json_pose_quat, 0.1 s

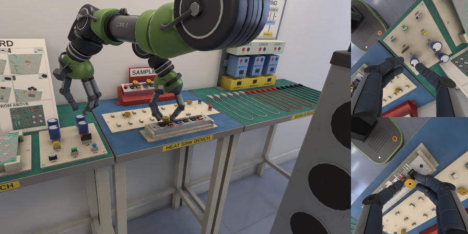R 391 112 59, -1 1 -100, 63 78 1, 25, tips 0 -21 145, 12 20 147, -12 20 147. L 432 365 112, 0 -1 -100, 70 71 0, 24, tips 0 21 146, 12 -20 147, -12 -20 146. Base. Camera -219 439 392, 77 -46 -43, -48 -87 7
{"right": {"position": [0.391, 0.112, 0.059], "rotation": [0.006, -0.331, -0.944, -0.005], "gripper": 0.025, "thumb": [0.000, -0.021, 0.145], "index": [0.012, 0.020, 0.147], "middle": [-0.012, 0.020, 0.147]}, "left": {"position": [0.432, 0.365, 0.112], "rotation": [0.002, 0.380, 0.925, -0.002], "gripper": 0.024, "thumb": [0.000, 0.021, 0.146], "index": [0.012, -0.020, 0.147], "middle": [-0.012, -0.020, 0.146]}, "base": [0.000, 0.000, 0.000]}

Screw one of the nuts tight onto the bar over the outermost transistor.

{"right": {"position": [0.392, 0.112, 0.059], "rotation": [0.004, -0.045, -0.999, -0.002], "index": [0.012, 0.020, 0.146]}}
